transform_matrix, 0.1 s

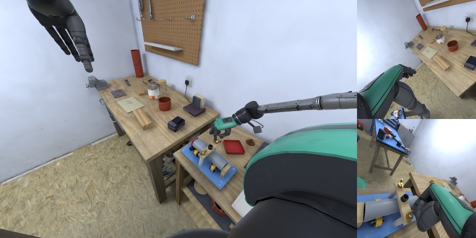R 347 -423 158, 9 15 -98, 53 83 17, 0, tips 21 44 80, 18 44 123, 7 44 74, -10 40 66, -22 39 60. L 498 -8 544, 0 0 -100, -100 0 0, 96, tips 15 12 123, 21 -106 124, 4 -106 125, -13 -107 122, -28 -104 102. Base. Head -30 38. Camera 80 -44 624, 67 -39 -63, -50 -87 0
right matrix: -0.843 0.530 0.091 0.347 0.538 0.830 0.146 -0.423 0.002 0.173 -0.985 0.158; gripper: 0.000; thumb: 0.021 0.044 0.080; index: 0.018 0.044 0.123; middle: 0.007 0.044 0.074; ring: -0.010 0.040 0.066; little: -0.022 0.039 0.060
left matrix: 0.000 -1.000 -0.003 0.498 -1.000 0.000 0.002 -0.008 -0.002 0.003 -1.000 0.544; gripper: 0.096; thumb: 0.015 0.012 0.123; index: 0.021 -0.106 0.124; middle: 0.004 -0.106 0.125; ring: -0.013 -0.107 0.122; little: -0.028 -0.104 0.102
base: 0.000 0.000 0.000
head: -0.524 0.665

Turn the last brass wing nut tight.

right matrix: -0.844 0.529 0.089 0.345 0.536 0.831 0.147 -0.422 0.004 0.172 -0.985 0.172; index: 0.018 0.046 0.124
left matrix: 0.000 -1.000 -0.002 0.497 -1.000 0.000 0.002 -0.007 -0.002 0.002 -1.000 0.544
